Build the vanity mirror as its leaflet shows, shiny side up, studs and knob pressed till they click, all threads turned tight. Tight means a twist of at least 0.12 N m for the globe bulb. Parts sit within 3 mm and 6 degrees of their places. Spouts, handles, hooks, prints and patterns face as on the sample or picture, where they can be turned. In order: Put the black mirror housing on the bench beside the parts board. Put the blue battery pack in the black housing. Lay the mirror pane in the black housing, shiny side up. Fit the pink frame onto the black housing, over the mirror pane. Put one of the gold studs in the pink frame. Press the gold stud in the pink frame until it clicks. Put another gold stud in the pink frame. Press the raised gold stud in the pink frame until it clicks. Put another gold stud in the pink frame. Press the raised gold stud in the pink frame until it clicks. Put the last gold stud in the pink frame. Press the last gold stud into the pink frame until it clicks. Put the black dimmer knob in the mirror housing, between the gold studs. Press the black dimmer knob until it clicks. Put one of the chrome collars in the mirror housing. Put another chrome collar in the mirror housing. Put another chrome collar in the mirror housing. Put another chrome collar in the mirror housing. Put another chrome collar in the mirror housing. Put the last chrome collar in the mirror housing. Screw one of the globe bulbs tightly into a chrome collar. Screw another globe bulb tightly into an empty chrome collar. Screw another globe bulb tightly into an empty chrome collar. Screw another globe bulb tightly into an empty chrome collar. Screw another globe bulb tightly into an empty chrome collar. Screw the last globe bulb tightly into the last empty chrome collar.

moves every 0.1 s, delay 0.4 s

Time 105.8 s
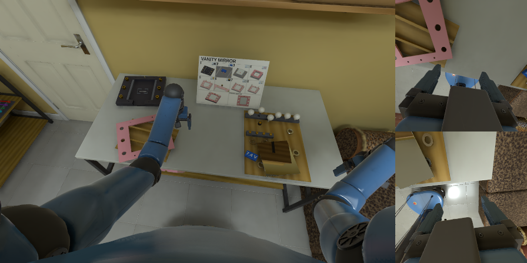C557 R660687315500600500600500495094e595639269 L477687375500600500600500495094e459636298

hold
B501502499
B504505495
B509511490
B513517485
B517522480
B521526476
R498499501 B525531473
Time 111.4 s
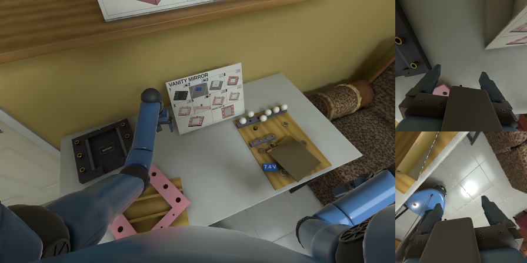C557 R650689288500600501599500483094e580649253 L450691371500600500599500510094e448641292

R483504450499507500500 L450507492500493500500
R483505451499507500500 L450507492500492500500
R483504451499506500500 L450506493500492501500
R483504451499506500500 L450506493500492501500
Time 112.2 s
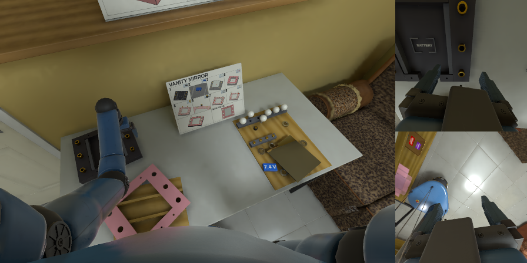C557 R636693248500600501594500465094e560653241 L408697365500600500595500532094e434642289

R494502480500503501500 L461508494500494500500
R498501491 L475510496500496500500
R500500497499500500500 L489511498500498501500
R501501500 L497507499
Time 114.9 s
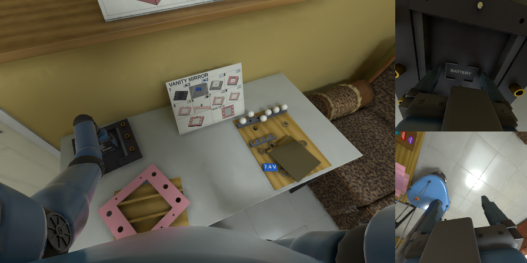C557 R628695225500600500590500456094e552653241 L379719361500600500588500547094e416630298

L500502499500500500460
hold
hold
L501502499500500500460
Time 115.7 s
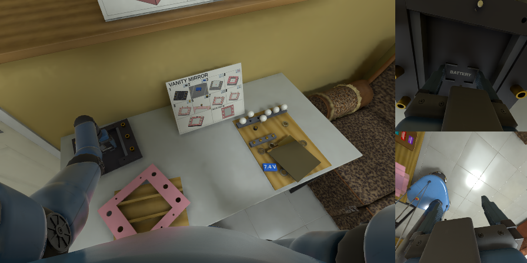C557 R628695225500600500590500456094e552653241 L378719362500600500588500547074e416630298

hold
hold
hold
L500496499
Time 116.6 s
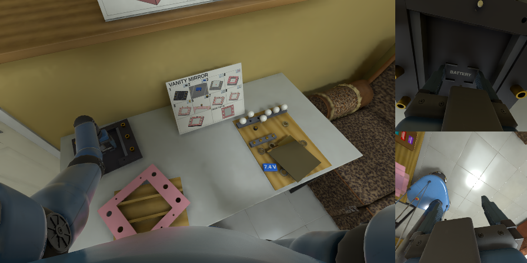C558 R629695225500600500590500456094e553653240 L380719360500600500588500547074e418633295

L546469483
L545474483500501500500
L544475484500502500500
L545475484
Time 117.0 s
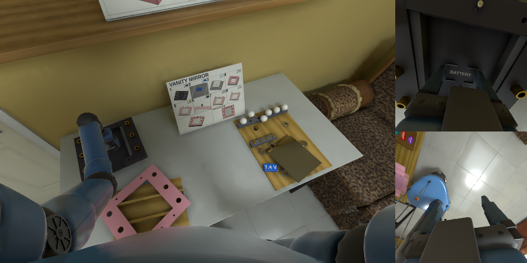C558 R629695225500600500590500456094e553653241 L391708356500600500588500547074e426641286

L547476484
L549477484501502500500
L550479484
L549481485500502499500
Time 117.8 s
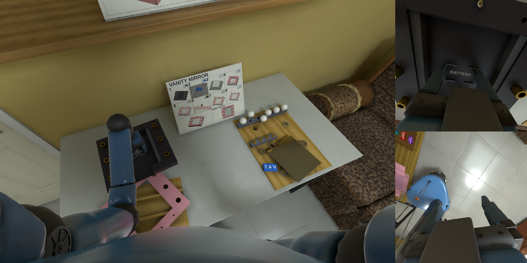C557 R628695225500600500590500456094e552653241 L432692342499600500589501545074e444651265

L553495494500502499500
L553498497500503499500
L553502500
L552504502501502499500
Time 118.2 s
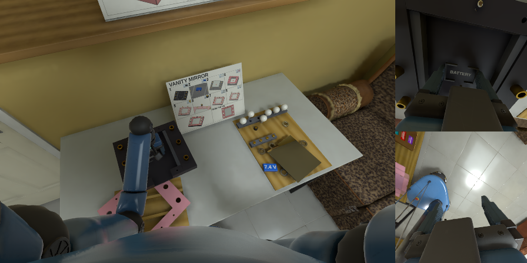C557 R628695225500600500590500456094e552653241 L457690337499600500590501543074e449652260

L551506503
L551508504501502499500
L551510505
L551510506501502499500
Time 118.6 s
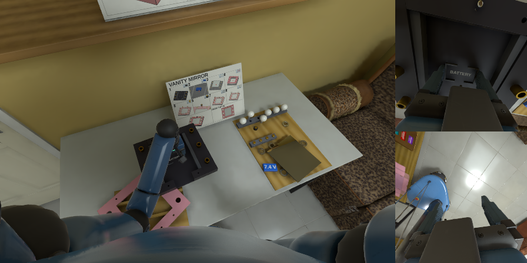C557 R628695225500600500590500456094e552653241 L477693336499600499591501541074e452652261

L550511506
L549512507
L549513507501502499500
L548514507
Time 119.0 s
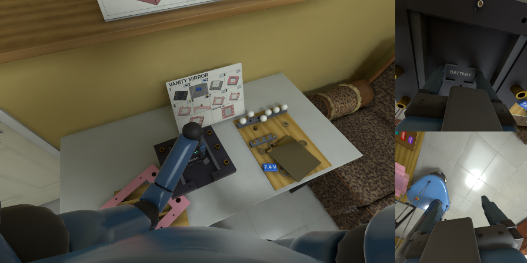C557 R628695225500600500590500456094e552653241 L501701338499600499592501540074e461649269

L542515506
L534516506
L520513504
L508507502
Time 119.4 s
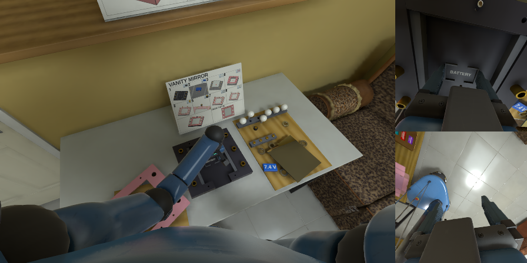C557 R628695225500600500590500456094e552653241 L519710340500600499592501538074e470645275

L502500501
hold
hold
hold
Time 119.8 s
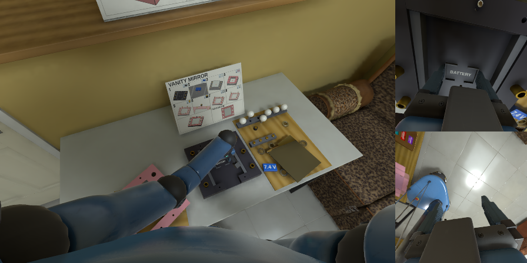C558 R628695225500600500590500456094e551653241 L530719342500600500593500538074e480638283

L500495500500500500500
hold
hold
hold
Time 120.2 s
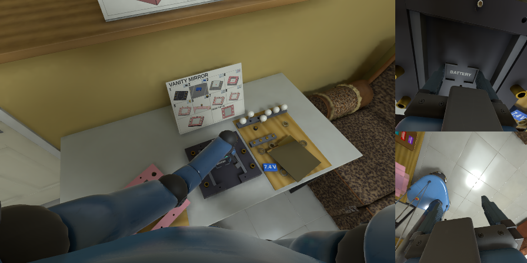C557 R628695225500600500590500456094e552653241 L531719342500600500593500538074e481638284

L500494499
hold
hold
hold
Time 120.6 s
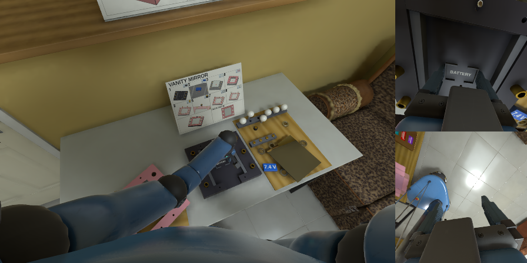C557 R628695225500600500590500456094e552653241 L531719342500600500593500537074e481638284

L500495500500500500520
L500499500
hold
hold
hold
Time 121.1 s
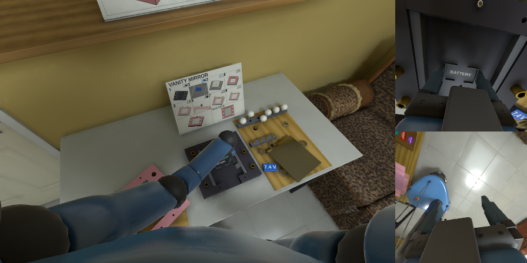C557 R628695225500600500590500456094e552653241 L531719342500600500593500537074e480638283

hold
hold
hold
hold
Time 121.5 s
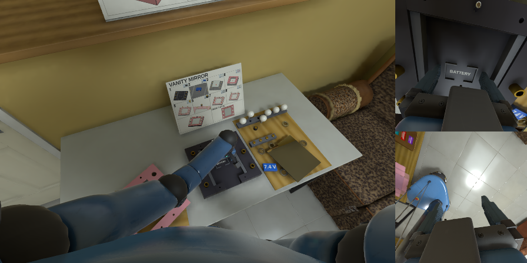C557 R628695225500600500590500456094e552653241 L531719342500600500593500538094e481638284

hold
L500495500
L501489501
L501478501
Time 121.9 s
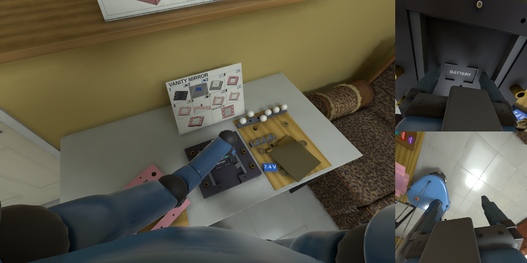C557 R628695225500600500590500456094e552653241 L531719342500600500593500538094e481638284

L500471500
L500474499
L500482499
L500491500
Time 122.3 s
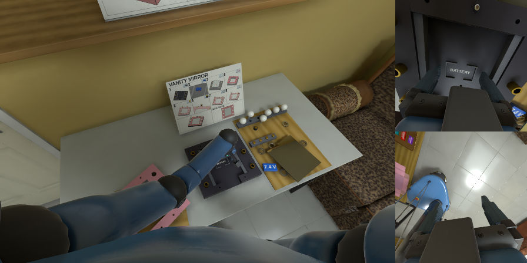C557 R628695225500600500590500456094e552653241 L531714342500600500593500538094e480639283

hold
hold
hold
L500499500 B500498501
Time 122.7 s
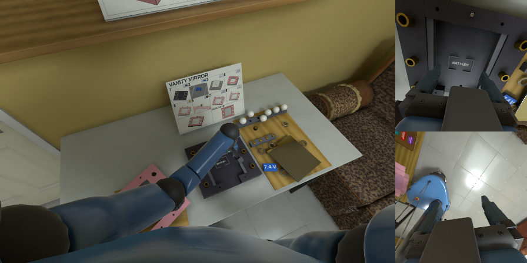C557 R628695225500600500590500456094e552653241 L531706342500600500593500538094e479640282

B499493503
B497488506
B496484509
B496480511
B495475513
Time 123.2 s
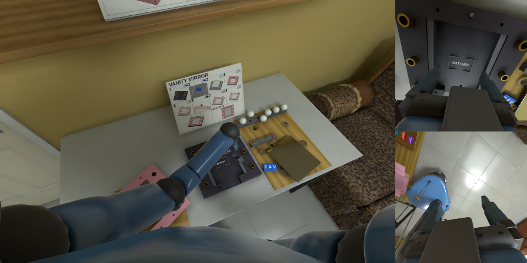C557 R628695225500600500590500456094e552653241 L531706342500600500593500538094e479640282

B494471515
B494468517
B493465519
B493461521
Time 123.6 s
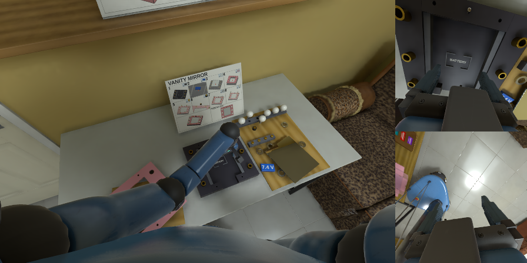C557 R628695225500600500590500456094e554653241 L531705342500600500593500538094e481640282

B492458523
B492457523
B491455524
B491453525
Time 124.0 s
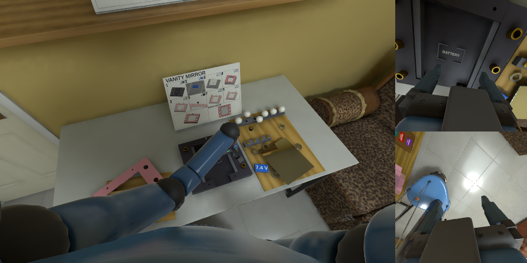C557 R628695225500600500590500456094e554653241 L531705342500600500593500538094e481640281

B491452526
B491452526
B491452526
B491452526
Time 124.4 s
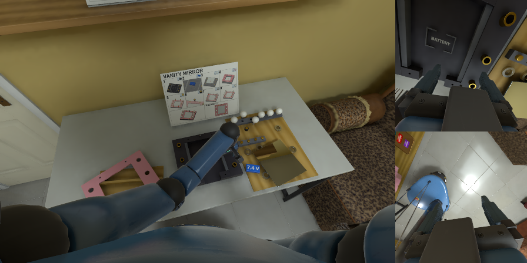C557 R628695225500600500590500456094e552653241 L531705342500600500593500538094e479640282

B491452526
B491453525
B491455524
B492458522
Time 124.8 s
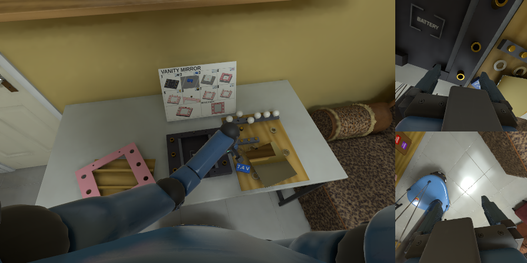C557 R628695225500600500590500456094e552653241 L531705342500600500593500538094e479640282

B492460521
B493463520
B493466519
B494470516
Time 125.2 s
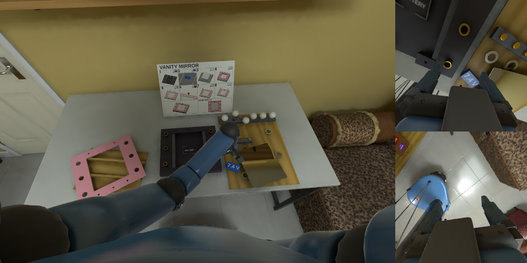C557 R628695225500600500590500456094e552653241 L531705342500600500593500538094e479640282

B495474514
B496478512
B496482510
B497486507
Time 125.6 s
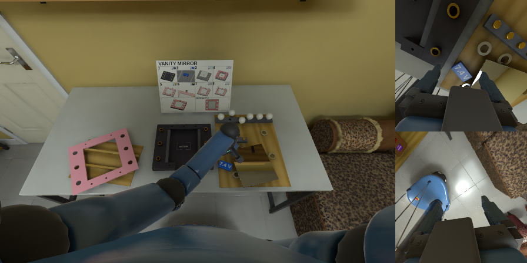C557 R628695225500600500590500456094e553653241 L531705342500600500593500538094e480640282

B498491505
B499495503
hold
hold
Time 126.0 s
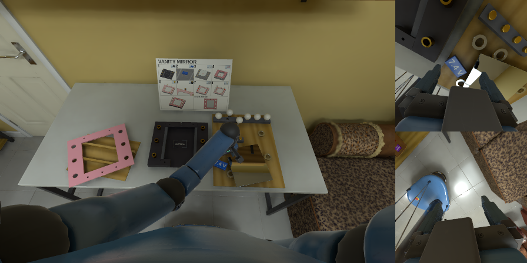C557 R628695225500600500590500456094e552653241 L531705342500600500593500538094e479640282

hold
hold
hold
L500500500500500500462
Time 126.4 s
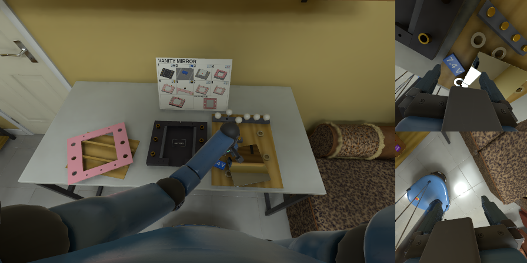C557 R628695225500600500590500456094e552653241 L531705342500600500593500538094e479640282

L500500499500497500500
L499499499500494500500
L498499498500491500500
L497499498500487500500
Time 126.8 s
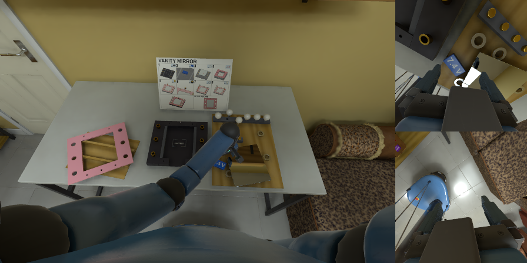C557 R628695225500600500590500456094e552653241 L531705342500600500593500538094e479640282

L497499497500483500500
L497499497500482500500
L497499496500482500500
L496499497500481500500
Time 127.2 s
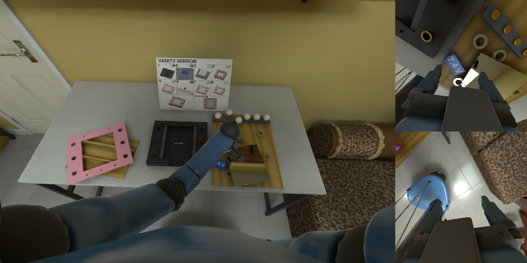C557 R628695225500600500590500456094e552653241 L531705342500600500588500548074e478640281

L497498497500482500500
L497498497500482500500
L497500497500483500500
L497501497500485500500
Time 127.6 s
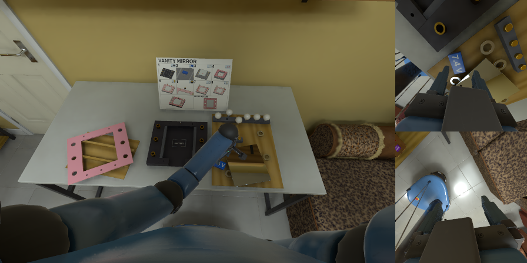C557 R628695225500600500590500456094e552653241 L529705340500600500571500570056e477641280

L498506498500490500500
L499510499500495500500
L500508500
hold
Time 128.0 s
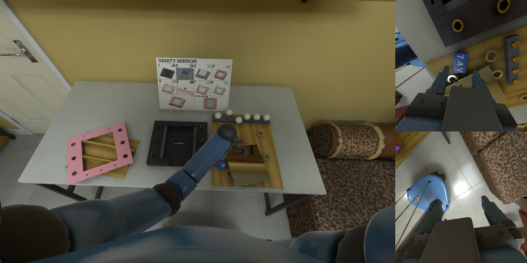C557 R628695225500600500590500456094e552653241 L528705339500600500550500587056e476643278

hold
hold
L500504500
L500510500
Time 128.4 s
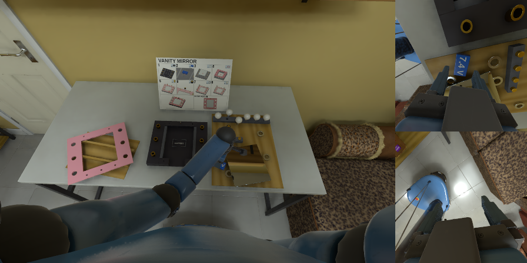C557 R628695225500600500590500456094e552653241 L528708339500600500544500590056e476643278

L501516500
L501519500500499500500
L500516500
L500512500
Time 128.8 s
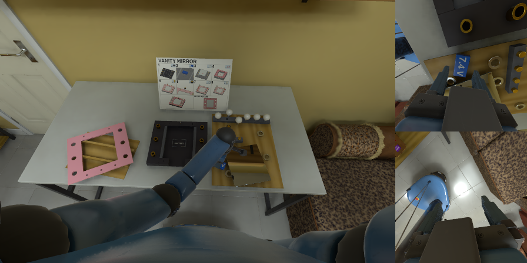C557 R628695225500600500590500456094e552653241 L528710339500600500544500590056e476642279

L500507500
hold
hold
L499499499500500500460
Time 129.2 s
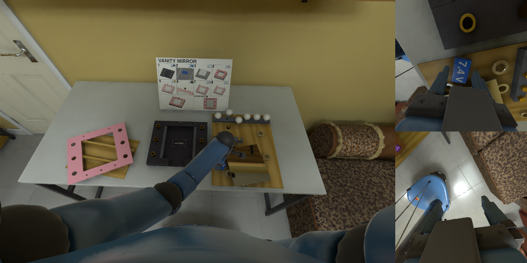C557 R628695225500600500590500456094e552653241 L528717339500600500543500590056e477641280

L499499499500500500460
L500500500500500500460
hold
L500500500500500500460
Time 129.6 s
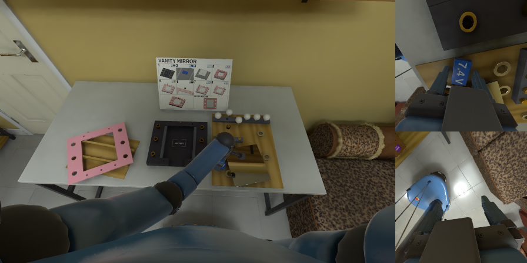C557 R628695225500600500590500456094e552653241 L528718339500600500543500590056e477642280

L500499500500500500490
L499499500500500500490
L496497502500500500490
L492492504
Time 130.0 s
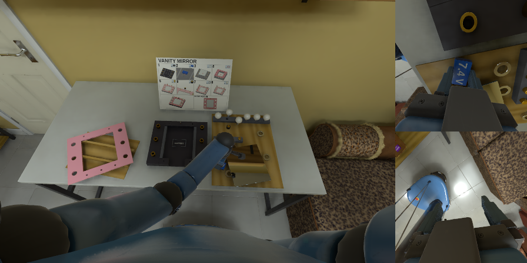C557 R628695225500600500590500456094e552653241 L528718339500600500543500590037e477642280

L494479503
L496468502
L487469507500497501500
L475476514499494502500
L464487521498492502500
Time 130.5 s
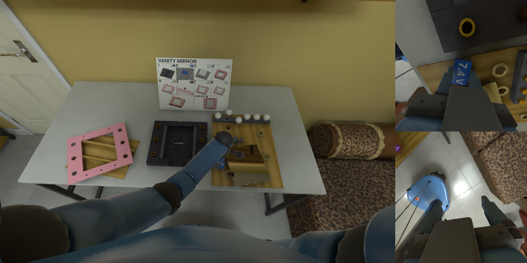C557 R628695225500600500590500456094e552653241 L526716340500600500543500590037e476642279

L458495525498491502500
L456498526498490503500
L457497526499490503500
L457497525499490502500
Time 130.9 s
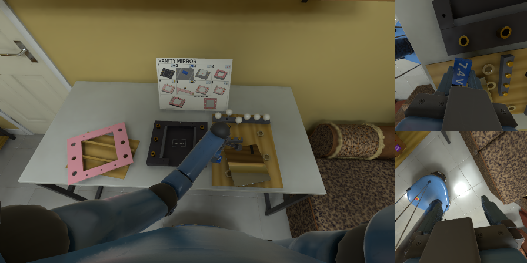C557 R628695225500600500590500456094e552653242 L518703345499600499538501593037e471643281

L457497525499490502500
L457497525498490503500
L458499525498490502500
L465506520499492501500
